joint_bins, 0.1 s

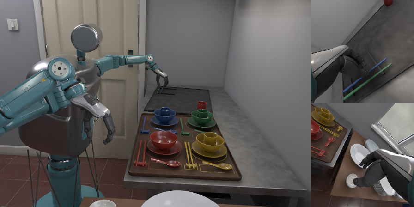R joints 121 116 -63 136 91 -94 38, 331 -466 202, 0 0 -100, 94 -34 0, 48, tips 15 15 124, 21 78 126, 4 78 125. L joints 102 85 -85 62 110 -59 -36, 519 648 58, 0 1 -100, -99 12 0, 13, tips 15 -32 125, 21 -61 125, 4 -61 125. Torso joints 158. Base. Camera 515 -1126 553, -2 94 -34, 100 3 3

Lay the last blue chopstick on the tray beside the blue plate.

128 128 128 128 128 128 128 128 128 128 128 128 128 128 128 128 128 124 128 127 128 131 133 126 36 128 128 128 128 128 128 128 128 128 128 128 128 128
